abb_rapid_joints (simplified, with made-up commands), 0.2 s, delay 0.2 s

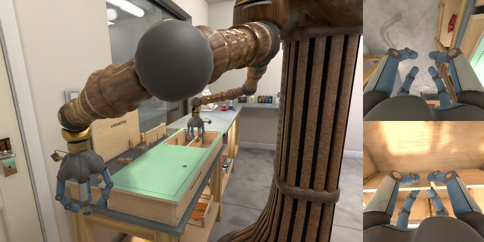R joints 87 66 -112 113 60 -80 -9, 506 -439 -15, 2 3 -100, 74 67 3, 35, tips 0 -27 178, 28 0 178, 0 27 178, -28 0 178. L joints 81 82 -108 105 77 -75 161, 562 531 72, 0 0 -100, 71 -71 0, 47, tips 0 33 179, 34 0 179, 0 -33 179, -34 0 179. Torso joints 400. Base. Camera 77 938 452, 36 -91 -22, -93 -36 -3
T_ROB_R: MoveAbsJ [86.8,66.0,-111.6,113.4,59.8,-79.8,-9.0], v10, fine, tool0;
T_ROB_R: g_MoveTo 34.7;
T_ROB_R: Set_thumb [0.0,-27.2,178.5];
T_ROB_R: Set_index [27.6,-0.2,178.3];
T_ROB_R: Set_middle [-0.3,27.1,178.2];
T_ROB_R: Set_ring [-27.8,0.1,178.3];
T_ROB_L: MoveAbsJ [81.4,82.2,-107.9,104.9,77.3,-74.6,161.5], v10, fine, tool0;
T_ROB_L: g_MoveTo 46.7;
T_ROB_L: Set_thumb [0.0,33.0,179.0];
T_ROB_L: Set_index [33.5,-0.1,179.0];
T_ROB_L: Set_middle [0.2,-33.3,178.7];
T_ROB_L: Set_ring [-33.5,-0.1,178.6];
Set_torso [400.0];
Set_base [0.0,0.0,0.0];

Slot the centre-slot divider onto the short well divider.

T_ROB_R: MoveAbsJ [86.6,67.9,-108.6,116.1,62.6,-82.6,-7.9], v60, fine, tool0;
T_ROB_R: g_MoveTo 31.1;
T_ROB_R: Set_thumb [0.0,-24.1,178.8];
T_ROB_R: Set_index [25.6,-0.1,178.4];
T_ROB_R: Set_middle [-0.3,24.3,179.1];
T_ROB_R: Set_ring [-25.7,0.1,178.7];
T_ROB_L: Set_index [33.5,-0.1,179.1];
T_ROB_L: Set_middle [0.2,-33.4,178.7];
T_ROB_L: Set_ring [-32.8,0.1,177.7];
Set_base [-0.1,-0.2,0.0];
